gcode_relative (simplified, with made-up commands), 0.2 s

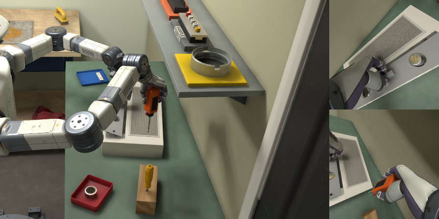R 642 -15 309, 0 0 -100, 84 54 0, 35, tips 19 22 124, 21 74 126, 3 72 125, -12 70 122, -28 68 109. L 553 260 117, -34 5 -94, -93 15 34, 10, tips 15 -34 124, 23 -59 125, 6 -59 125, -10 -43 56, -22 -41 51. Base. Camera 355 -1291 1179, 22 79 -57, 98 -19 10

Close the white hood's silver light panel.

T1 G91 G1 X0.0 Y0.0 Z0.0 A0.0 B0.0 C0.0 S20.5
T2 G91 G1 X-0.2 Y1.1 Z-5.9 A0.0 B0.0 C0.0 S0.0
